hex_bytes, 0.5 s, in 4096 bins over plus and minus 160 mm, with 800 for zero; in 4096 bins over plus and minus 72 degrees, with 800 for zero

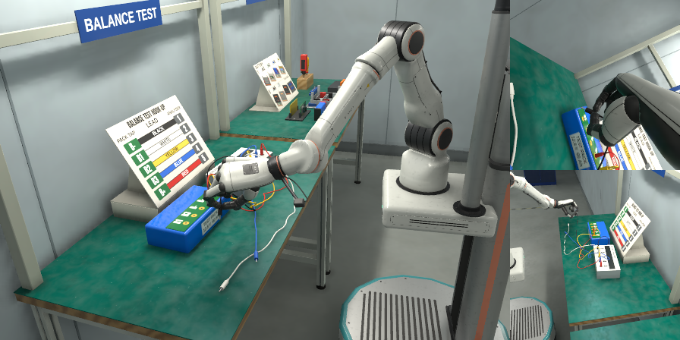R -130 596 1066, -52 78 36, -85 -42 -32, 0, tips 25 54 154, 26 79 156, 9 63 93, -14 60 83, -31 58 76. Base. Camera 756, -2 42 91, 100 5 0

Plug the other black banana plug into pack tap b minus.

4798117EA6F660E586FFA80C8257EA80D7E17DF80180D7E880180B7EA7F68007F1800800800
